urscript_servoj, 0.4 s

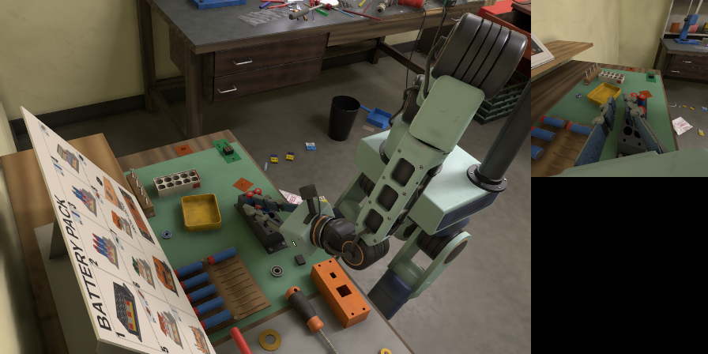R joints -39 45 -10 128 -67 63 -27, 402 -73 106, 22 -89 -39, -91 -33 26, 20. Torso joints 370. Base. Camera 790 469 795, -44 -60 -67, -85 51 11
servoj([-0.6728, 0.7872, -0.1670, 2.2261, -1.1661, 1.1056, -0.4669])
rq_move(218)
set_torso([0.370])
set_base([0.000, 0.000, 0.0000])

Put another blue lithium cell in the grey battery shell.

servoj([-0.4198, 0.5357, -0.1206, 2.2780, -1.2888, 0.7173, -1.0166])
